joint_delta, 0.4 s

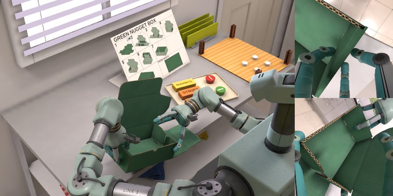R joints 30 25 -20 90 124 -89 24, 516 -63 100, 8 95 -30, 88 8 48, 142, tips 0 -87 144, 69 40 147, -86 51 135. L joints 71 30 -65 93 119 -125 65, 536 142 106, 2 -9 -100, -81 58 -7, 33, tips 0 24 147, 24 -14 148, -20 -9 148. Torso joints 410. Base. Camera -269 710 1164, 58 -52 -63, -66 -75 0

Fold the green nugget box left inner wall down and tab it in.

R499499500498500500497500t500502501i499499500m505496504 L403536641529466585380485t500500500i498501499m510503499
